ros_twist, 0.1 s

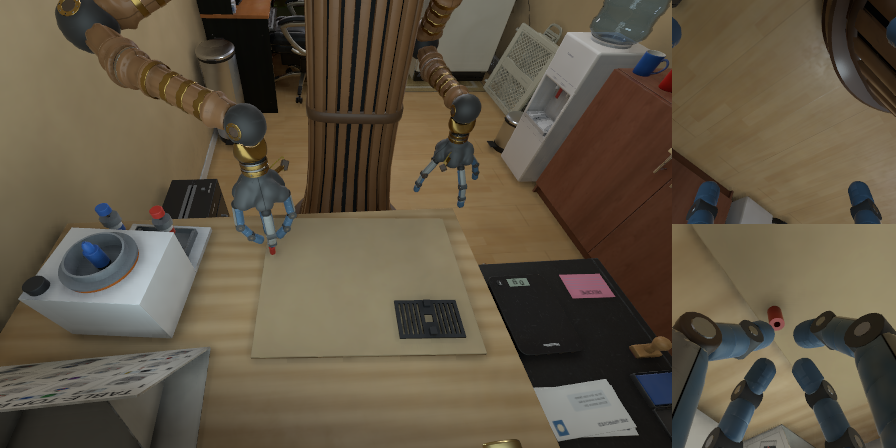R 540 -250 865, 21 7 -98, 92 33 22, 29, tips 0 -25 179, 25 0 179, 0 24 179, -24 0 179. L 200 322 752, 0 11 -99, 20 -97 -10, 195, tips 0 110 179, 110 0 179, 0 -110 179, -110 0 179. Base. Camera 1036 -111 1492, -65 4 -76, 1 100 4

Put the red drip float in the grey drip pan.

right_twist: {linear: {x: 0.001, y: -0.009, z: -0.080}, angular: {x: 0.00, y: 0.00, z: 0.00}}
right_gripper: {position: 0.029}
right_thumb: {thumb_x: 0.000, thumb_y: 0.000, thumb_z: 0.000}
right_index: {index_x: 0.000, index_y: 0.000, index_z: 0.000}
right_middle: {middle_x: 0.000, middle_y: 0.000, middle_z: 0.000}
right_ring: {ring_x: 0.000, ring_y: 0.000, ring_z: 0.000}
left_twist: {linear: {x: 0.000, y: 0.000, z: 0.000}, angular: {x: 0.00, y: 0.00, z: 0.00}}
left_gripper: {position: 0.195}
left_thumb: {thumb_x: 0.000, thumb_y: 0.000, thumb_z: 0.000}
left_index: {index_x: 0.000, index_y: 0.000, index_z: 0.000}
left_middle: {middle_x: 0.000, middle_y: 0.000, middle_z: 0.000}
left_ring: {ring_x: 0.000, ring_y: 0.000, ring_z: 0.000}
cmd_vel: {linear: {x: 0.000, y: 0.000}, angular: {z: 0.00}}
